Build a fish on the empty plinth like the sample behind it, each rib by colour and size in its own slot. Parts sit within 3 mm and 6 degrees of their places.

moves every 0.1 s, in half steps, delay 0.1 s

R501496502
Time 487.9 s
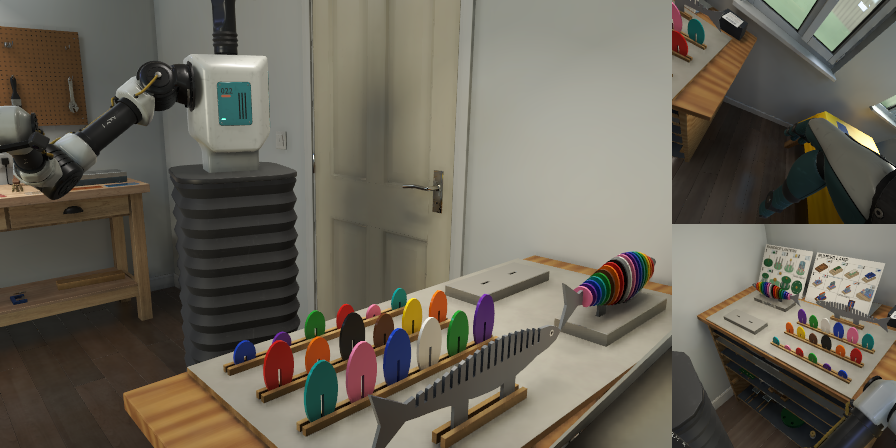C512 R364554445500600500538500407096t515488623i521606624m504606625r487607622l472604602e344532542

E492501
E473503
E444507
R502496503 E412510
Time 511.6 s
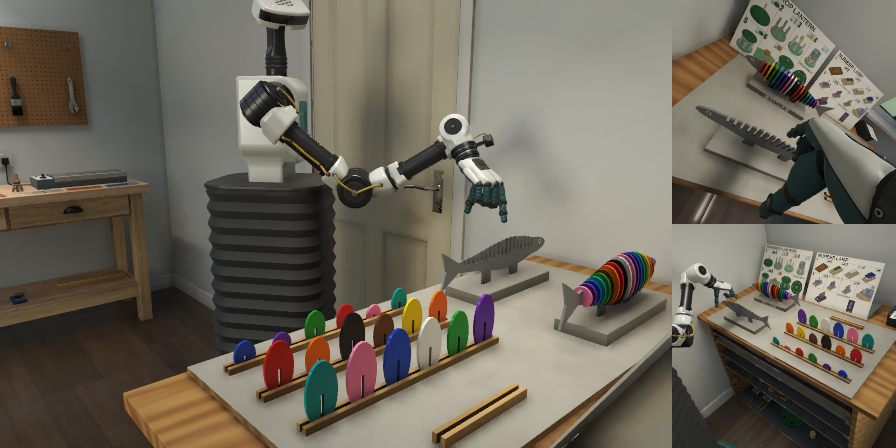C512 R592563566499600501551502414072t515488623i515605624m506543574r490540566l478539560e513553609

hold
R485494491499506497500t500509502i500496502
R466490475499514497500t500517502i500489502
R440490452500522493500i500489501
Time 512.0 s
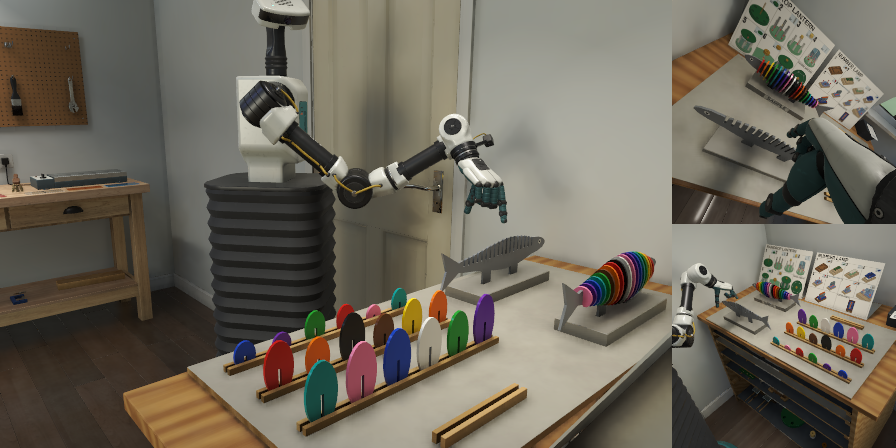C512 R590563564500600501549501413067t515491624i515603624m506543574r490540566l478539560e512554608

R422492436499530490500t500512500i500490500
R406500420498536487500t500509500
R398506413499538486500t500511499i500492499
R396510409499538486500t500505500i500489500
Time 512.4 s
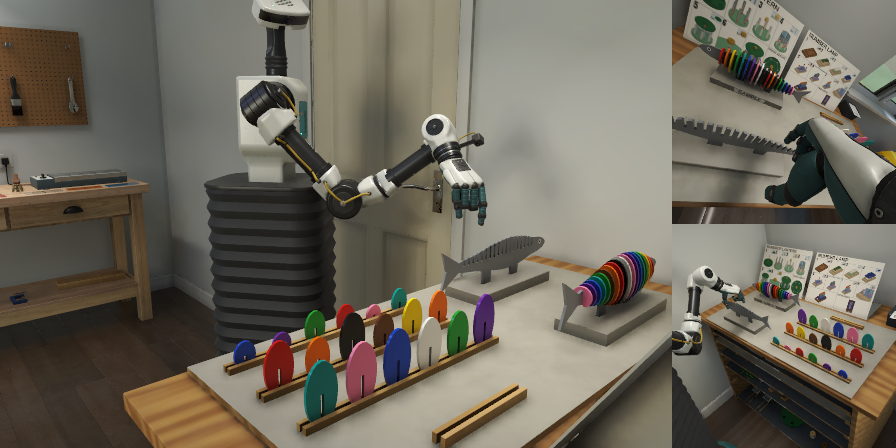C512 R574562549508600500528498404044t515508625i515590625m506543574r490540566l478539560e501563596

R396512409499538486500t500504500i500489500
R397512412499538486500t500503500i500495500
R395512411499540486500t500503500i500497500
R395510411501542487500
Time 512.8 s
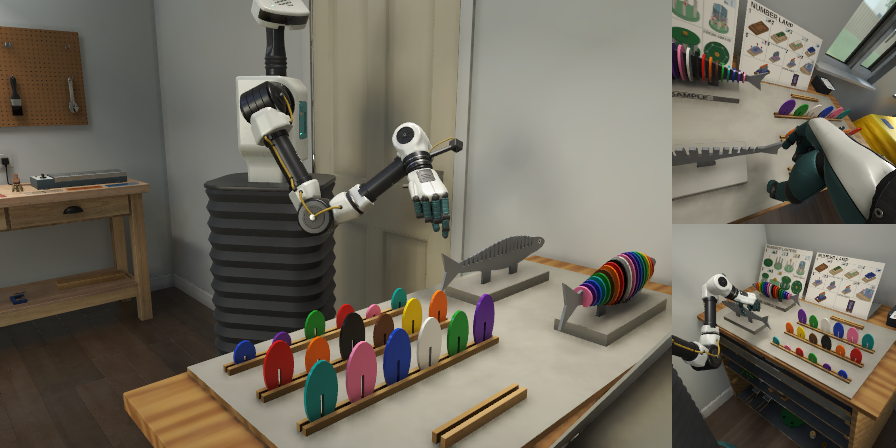C512 R553566530519598496501496400032t515514624i515579625m506543574r490540566l478539560e480568576

R397510412502544489500t501503500i501493500m500500499r500500499
R396510414501548491500t500499500i500499500m500501500r499500500
R398510417501550494500t501500500m500501500
R400510421502554497500t500499500m500500501
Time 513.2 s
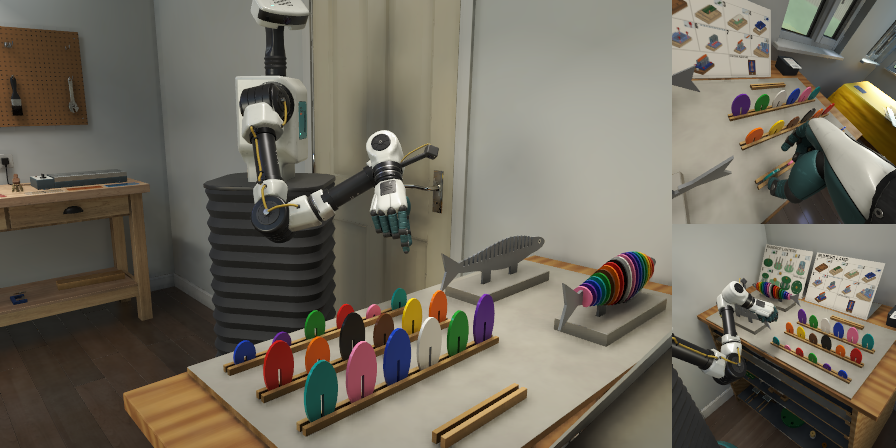C512 R531569511525596490469498405029t515516624i515576626m506544574r490540566l478539559e454557551

R404510423504556500500
R411514430502556504500r501500500
R422522439501554505500
R441542455501542505500
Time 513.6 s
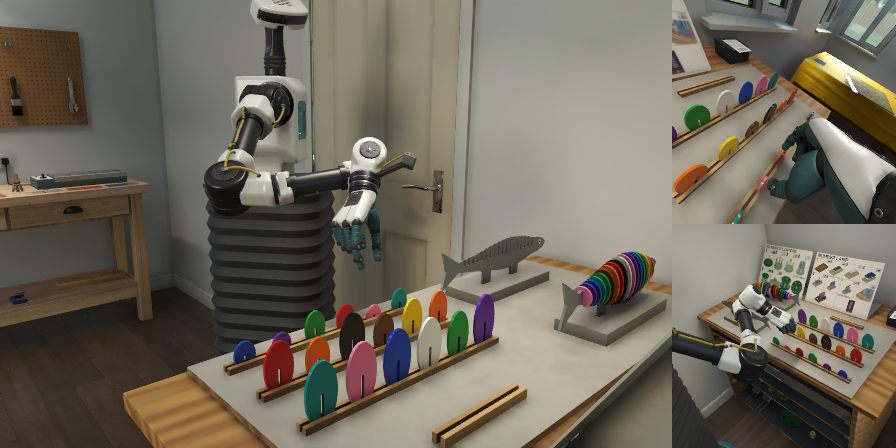C512 R511572495519597483435499424030t515515624i515577625m506544575r490540566l478539560e440536535

R459558468501530505500
R478558487500516504500
R492544498
R499522502
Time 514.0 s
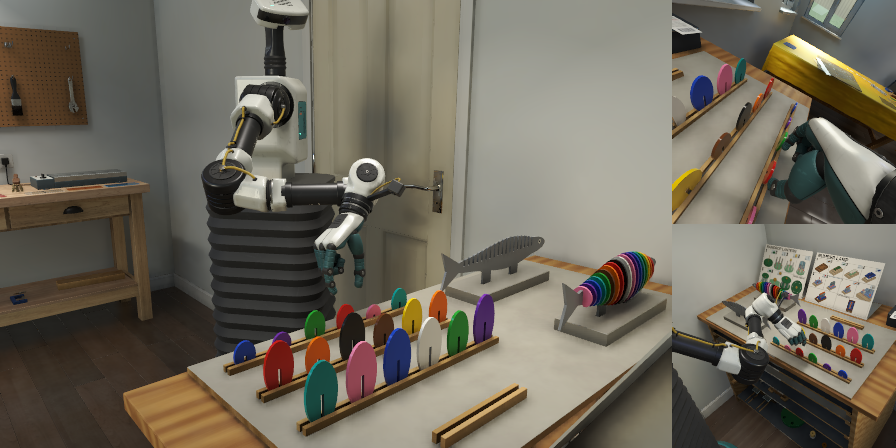C512 R504584489512597481422498437030t515515624i515578625m506544575r490540566l478539559e441544540

R501506503
R501498503500500500500
hold
hold
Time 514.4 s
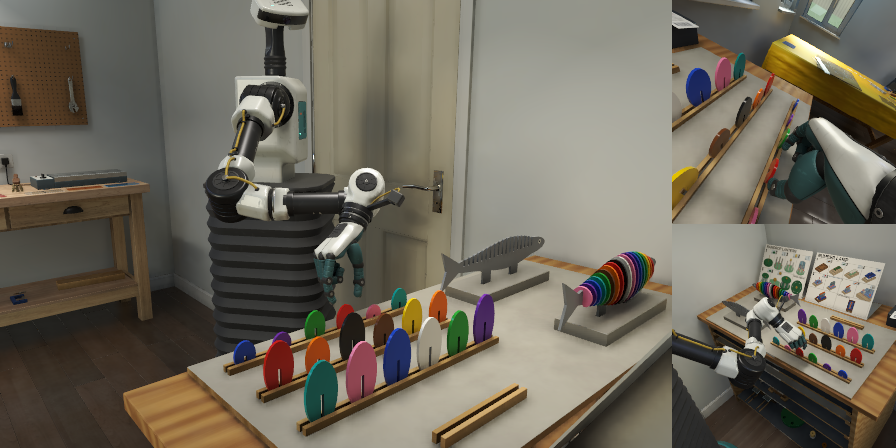C512 R504586489512597481422498437030t515515624i515578625m506544575r490540566l478539559e441545541

hold
hold
R503496502
hold
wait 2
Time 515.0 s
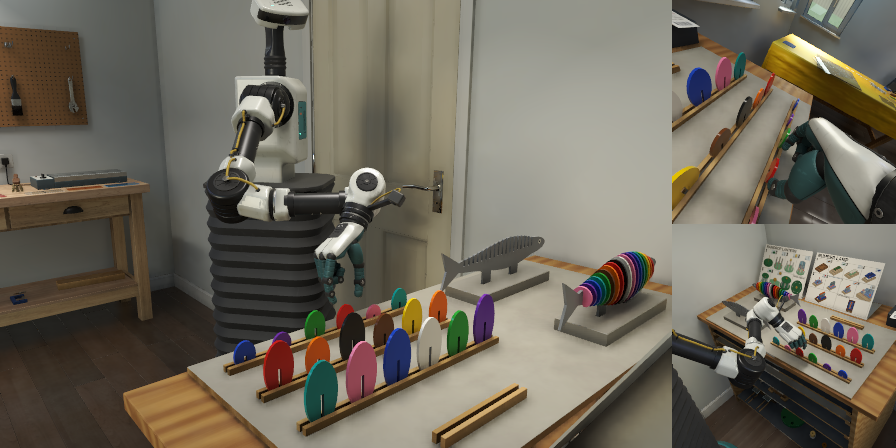C512 R504586489512597481422498437030t515515624i515578625m506544575r490540566l478539559e442546541

R502512501
R502530501
R502536501
R501532503t500505500i500495500
